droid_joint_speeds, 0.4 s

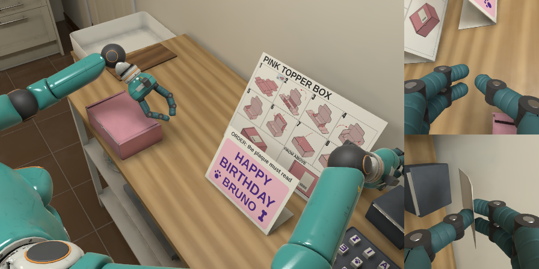R joints 74 82 -54 73 61 -49 38, 680 -562 256, 77 -28 -57, 55 -16 82, 0, tips 0 -5 145, 12 7 146, -12 8 146. L joints 63 35 -24 74 85 -77 16, 601 69 124, 17 -72 -67, -93 11 -36, 6, tips 0 12 146, 12 -11 147, -12 -11 147. Torso joints 474. Base. Camera -25 -598 912, 55 47 -69, 65 -76 0

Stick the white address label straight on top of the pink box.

[0.07, 0.40, 0.04, 1.00, -0.04, -0.39, 0.54, 1.00, 0.000, 0.000, 0.000, 0.000, 0.000, 0.000, 0.000, 0.000, 0.000, 0.00, 0.00, 0.00, 0.00, 0.00, 0.00, 0.00, 0.95, 0.000, 0.000, 0.000, 0.000, 0.000, 0.000, 0.000, 0.000, 0.000, 0.000, 0.000, 0.000, 0.000]
